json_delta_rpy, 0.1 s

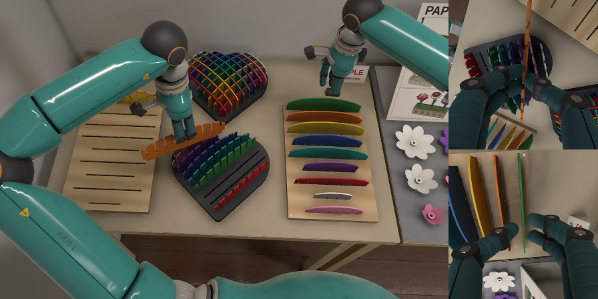R 625 -26 125, 5 -1 -100, 99 9 5, 10, tips 0 -14 146, 12 13 147, -12 13 147. L 425 300 171, -8 -3 -100, 85 53 -8, 0, tips 0 8 144, 12 -6 146, -12 -6 146. Base. Camera 58 170 819, 46 5 -89, 12 -99 1

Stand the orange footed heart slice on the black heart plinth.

{"left": {"position": {"x": -6.7, "y": -26.7, "z": 0.1}, "rotation": {"roll": 0.0, "pitch": 0.1, "yaw": 3.4}}}
